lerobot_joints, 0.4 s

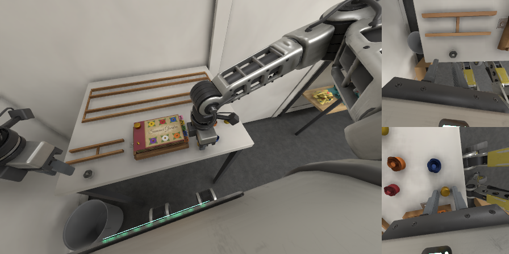R joints 96 37 -117 128 -101 69 5, 308 -118 797, 0 0 -100, -100 5 0, 33. L joints 89 78 -94 135 86 -86 40, 304 280 864, 0 0 -100, -29 -96 0, 34. Torso joints 342. Base. Head -17 55. Camera 109 -21 1204, 55 -17 -82, -29 -96 0
{"right_j1.pos": 95.8, "right_j2.pos": 36.8, "right_j3.pos": -116.5, "right_j4.pos": 128.2, "right_j5.pos": -101.1, "right_j6.pos": 69.3, "right_j7.pos": 5.1, "right_grip.pos": 30, "left_j1.pos": 88.6, "left_j2.pos": 78.1, "left_j3.pos": -94.2, "left_j4.pos": 134.9, "left_j5.pos": 85.9, "left_j6.pos": -86.5, "left_j7.pos": 40.4, "left_grip.pos": 31, "t1.pos": 342.3, "forward.pos": 0.0, "left.pos": 0.0, "turn_left.pos": 0.0, "pan.pos": -17.0, "tilt.pos": 55.0}

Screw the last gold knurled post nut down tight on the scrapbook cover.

{"right_j1.pos": 95.4, "right_j2.pos": 36.6, "right_j3.pos": -116.7, "right_j4.pos": 127.9, "right_j5.pos": -101.6, "right_j6.pos": 69.1, "right_j7.pos": 5.2, "right_grip.pos": 0, "left_j1.pos": 88.6, "left_j2.pos": 78.1, "left_j3.pos": -94.2, "left_j4.pos": 134.9, "left_j5.pos": 85.9, "left_j6.pos": -86.4, "left_j7.pos": 40.4, "left_grip.pos": 31, "t1.pos": 342.3, "forward.pos": 0.0, "left.pos": 0.0, "turn_left.pos": 0.0, "pan.pos": -17.0, "tilt.pos": 55.0}
